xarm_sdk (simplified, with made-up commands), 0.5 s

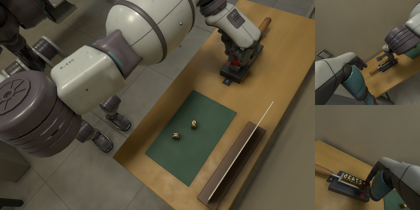R 706 360 68, 4 2 -100, 99 -12 3, 1, tips 19 45 151, 24 77 155, 9 56 78. L 537 527 253, 0 0 -100, -100 0 0, 119, tips 21 14 152, 30 -128 154, 6 -130 154. Camera 851 -45 582, -41 26 -87, 76 62 -18
right.set_servo_cartesian([706.2, 359.8, 68.4, 178.1, -1.2, 83.4])
right.set_gripper_position(10)
right.move_thumb(18.5, 45.0, 150.9)
right.move_index(24.0, 77.4, 155.2)
right.move_middle(9.2, 56.2, 78.4)
left.set_servo_cartesian([537.4, 526.7, 253.4, -180.0, 0.0, -90.0])
left.set_gripper_position(850)
left.move_thumb(21.5, 13.8, 151.8)
left.move_index(29.8, -128.1, 154.1)
left.move_middle(5.8, -130.1, 154.5)

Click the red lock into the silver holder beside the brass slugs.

right.set_servo_cartesian([706.2, 359.8, 66.3, 178.1, -1.1, 83.4])
right.set_gripper_position(24)
right.move_thumb(18.3, 43.6, 150.6)
right.move_index(23.3, 79.7, 155.6)
right.move_middle(8.7, 56.2, 79.0)
left.set_servo_cartesian([537.6, 526.7, 253.2, -180.0, 0.0, -90.0])
left.move_thumb(21.4, 13.5, 151.9)
left.move_index(29.7, -129.0, 154.4)
